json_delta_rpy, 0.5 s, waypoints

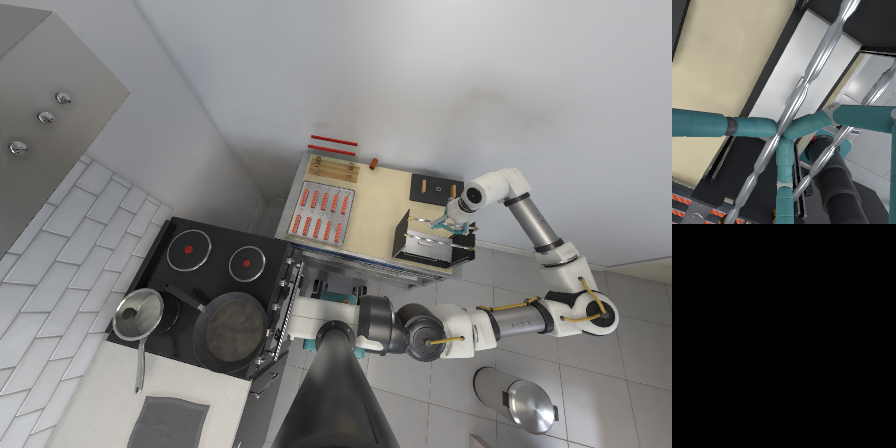R 402 -356 217, 0 -1 -100, -100 9 0, 4, tips 0 -13 166, 6 3 167, -5 4 167. Camera 43 -3 1043, 36 6 -93, 14 -99 -1

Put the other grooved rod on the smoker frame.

{"arm": {"position": {"x": 0.0, "y": 0.0, "z": -30.9}, "rotation": {"roll": 0.0, "pitch": 0.0, "yaw": -2.3}, "grip": 0.00, "thumb": {"thumb_x": 0.0, "thumb_y": 2.4, "thumb_z": -1.4}, "index": {"index_x": -3.1, "index_y": -1.8, "index_z": -2.5}, "middle": {"middle_x": 3.0, "middle_y": -3.0, "middle_z": -2.5}}}
